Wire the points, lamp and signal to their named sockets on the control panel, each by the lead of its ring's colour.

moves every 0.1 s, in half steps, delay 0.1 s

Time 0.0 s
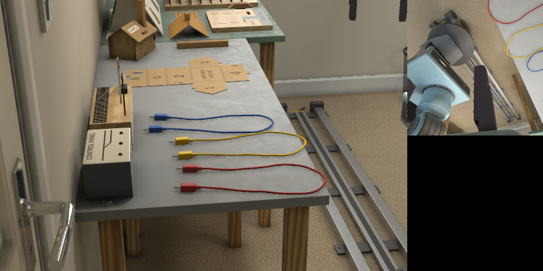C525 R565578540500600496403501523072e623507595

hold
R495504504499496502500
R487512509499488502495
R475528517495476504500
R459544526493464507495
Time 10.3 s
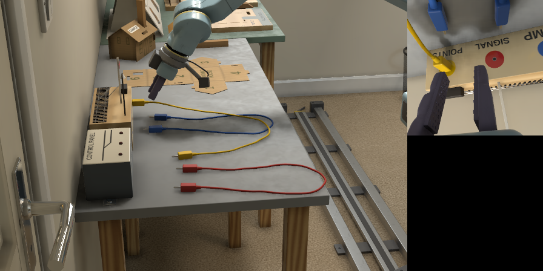C525 R468644618450587497506500400030e562559633

R538524455e502478456
R523518472500502500500e501488469
R509508489
hold
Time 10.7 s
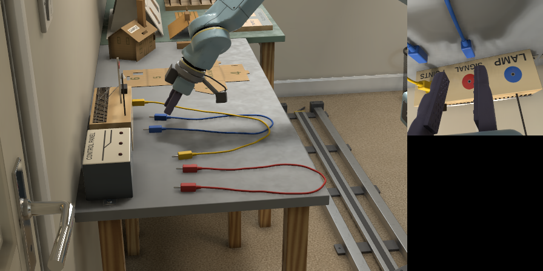C525 R476648608450587499503500400030e563553623

hold
hold
R493506500
R486514500
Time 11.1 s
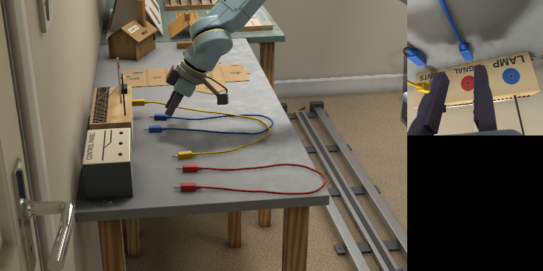C525 R476649607450587499503500400030e563553623

R474526500
R464532501
R467538503
R478534505
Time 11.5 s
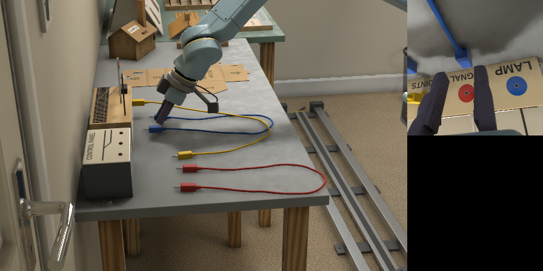C525 R471654607450587499503500400030e559560623

R488526504
R493518503
hold
hold
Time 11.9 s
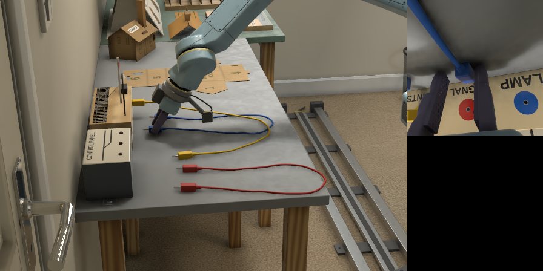C525 R468660608450587499503500400030e556567623

R500500500500500500470
hold
hold
hold
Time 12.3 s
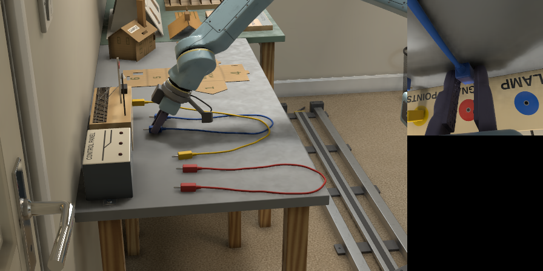C525 R468660608450587499503500400013e556567623

hold
hold
hold
hold
R501488498
